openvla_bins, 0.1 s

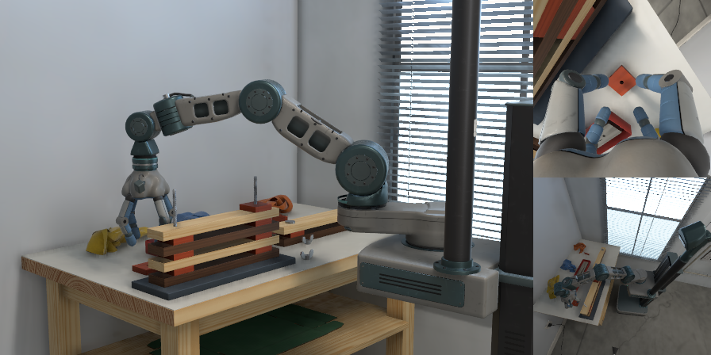R -283 138 1768, 1 99 15, -72 -10 69, 68, tips 0 -43 158, 43 0 158, 0 44 157, -44 0 157. Base. Camera 1337, 0 -99 -16

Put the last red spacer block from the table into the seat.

128 138 130 128 128 128 108 128 128 128 128 128 128 128 128 128 128 128 128 128 128 128
